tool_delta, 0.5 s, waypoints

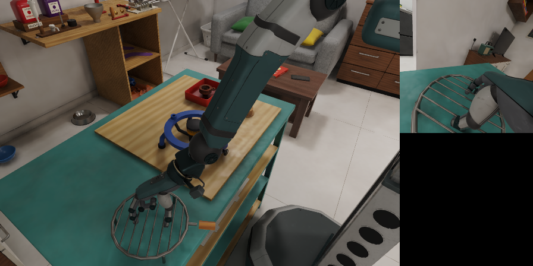R -113 563 322, -9 93 -34, -99 -7 7, 40, tips 14 9 124, 16 83 125, 6 44 63. Camera 605, 1 65 76, 100 -2 0

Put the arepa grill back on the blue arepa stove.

R511502469500500500485t501510499i500491500m500501499
